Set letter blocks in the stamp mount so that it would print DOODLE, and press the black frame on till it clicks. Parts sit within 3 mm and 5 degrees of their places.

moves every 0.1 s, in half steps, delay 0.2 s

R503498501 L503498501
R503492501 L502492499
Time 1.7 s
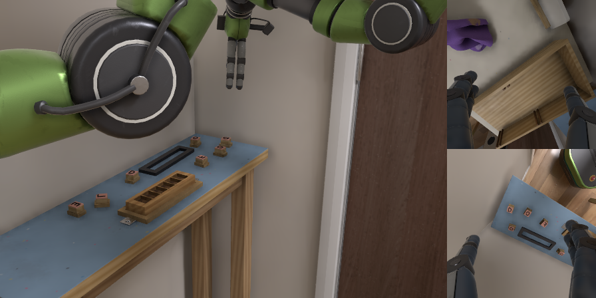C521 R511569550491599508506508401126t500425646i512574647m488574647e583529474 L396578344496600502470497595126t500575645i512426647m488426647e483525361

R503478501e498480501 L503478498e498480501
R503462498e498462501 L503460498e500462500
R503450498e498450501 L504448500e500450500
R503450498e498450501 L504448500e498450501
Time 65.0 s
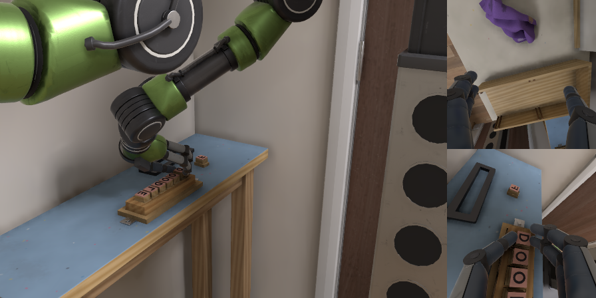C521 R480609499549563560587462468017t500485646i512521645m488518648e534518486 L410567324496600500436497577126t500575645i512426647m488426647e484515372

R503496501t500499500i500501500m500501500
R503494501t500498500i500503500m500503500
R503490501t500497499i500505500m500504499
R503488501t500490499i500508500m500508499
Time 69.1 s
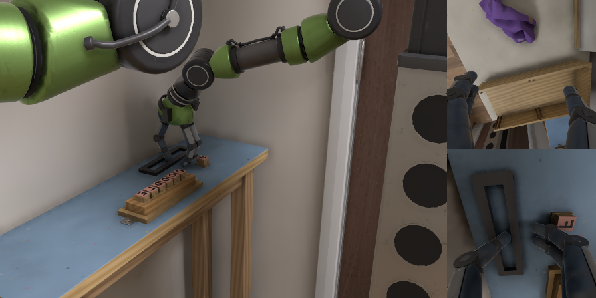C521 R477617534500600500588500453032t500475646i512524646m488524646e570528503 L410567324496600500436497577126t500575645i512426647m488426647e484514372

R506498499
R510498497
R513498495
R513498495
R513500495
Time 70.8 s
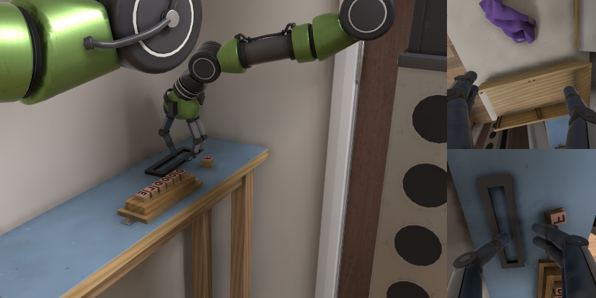C521 R481613532500600500588500453032t500475646i512524646m488524646e575528502 L410567324496600500436497577126t500575645i512426647m488426647e484514372

hold
Rt500498501i500503501m500502501
Rt500486504i500515504m500514504
Rt500470504i500531504m500531504
Rt500461501i500543500m500543500
Rt500465497i500533497m500533497
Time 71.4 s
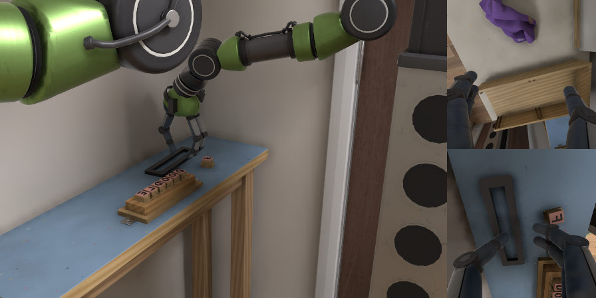C521 R481611532500600500588500453039t500471647i512528648m488527648e576528502 L410567324496600500436497577126t500575645i512426647m488426647e484514372

Rt500477495i500523495m500523495
Ri500510497
Rt500495498
hold
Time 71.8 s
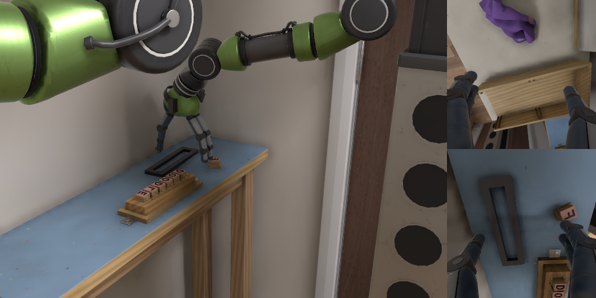C521 R481611532500600500588500453122t500430647i512569648m488569648e576528502 L410567324496600500436497577126t500575645i512426647m488426647e484514372

R503492501t500508500i500492500m500491500
R503480501501500502500t500512500i500488500m500487500
R499468503505500518500t500512500m500488500
R499458507514500542500t500511499i500490499m500489499
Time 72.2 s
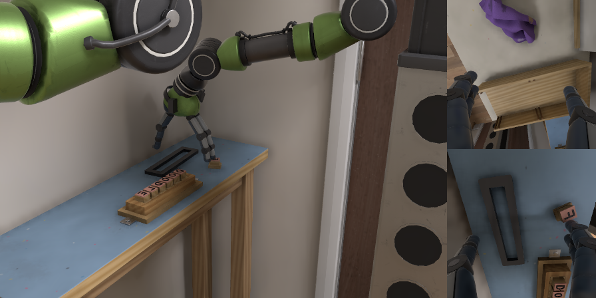C521 R481611532500600500588500453126t500427646i512572647m488572647e576528502 L410567324496600500436497577126t500575645i512426647m488426647e484514372

R490472515515500544500t500511500i500490500m500488500
R476502527506498519500t500512500i500489500m500488500
R465534531496500489500t500512500i500488500m500487499
R471554525487500464500t500512496i500489498m500488494
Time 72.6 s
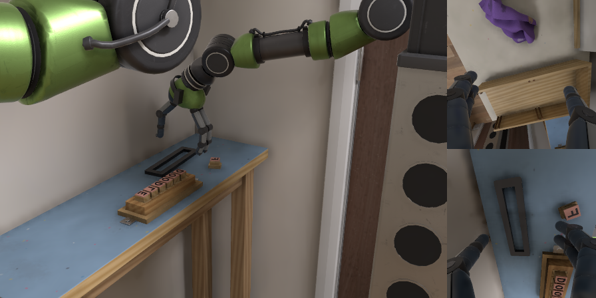C521 R480605534482598506587519454097t500442645i512557647m488556646e585527499 L410567324496600500436497577126t500575645i512426647m488426647e484514372

R483548511488500461500t500512491i500489493m500488489
R495530503491498475500t500507493i500489489m500494493
R503512498t500505493i500495493m500497494
R509502500499500498500t500501500i500500501m500499500
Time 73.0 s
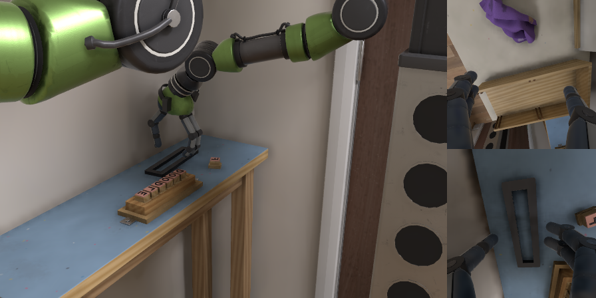C521 R475613538496600501588505453066t500458642i512543645m488539641e570528504 L410567324496600500436497577126t500575645i512426647m488426647e484514372

R507500501t500506498i500498501m500495498
Rt500502500i500497499m500498500
Rt500506498i500493496m500496499
Rt500509498i500492497m500494499
